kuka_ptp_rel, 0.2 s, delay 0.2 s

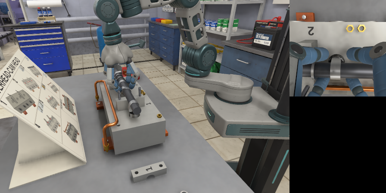R joints 23 -56 17 89 9 83 -43, 522 117 137, -11 -9 -99, 38 92 -13, 49, tips 0 -34 157, 34 0 157, 0 35 157, -35 0 157. Torso joints 545. Base. Camera 386 738 413, 8 -88 -47, -100 -8 -3

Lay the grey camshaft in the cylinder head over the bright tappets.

PTP_REL {A1 -0.41, A2 0.18, A3 -0.35, A4 -0.91, A5 1.56, A6 1.25, A7 -1.35}
GRIP(49.9)
